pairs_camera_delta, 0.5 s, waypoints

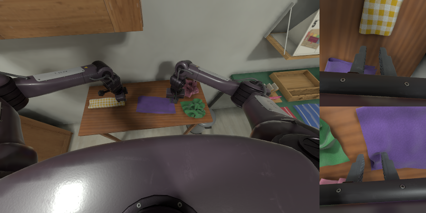R 97 -39 753, 0 46 89, -100 -4 2, 30. L -243 -60 728, -2 29 96, -28 -92 27, 23. Base. Head -6 63. Camera 1456, 0 -45 -89

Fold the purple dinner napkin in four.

R: position x=-6 y=+18 z=+21 rotation rx=-0.1 ry=-1.5 rz=-3.1 | L: position x=+0 y=+0 z=+1 rotation rx=+0.0 ry=+0.1 rz=+0.0 | base forward=+0 left=+0 turn_left=+0.0
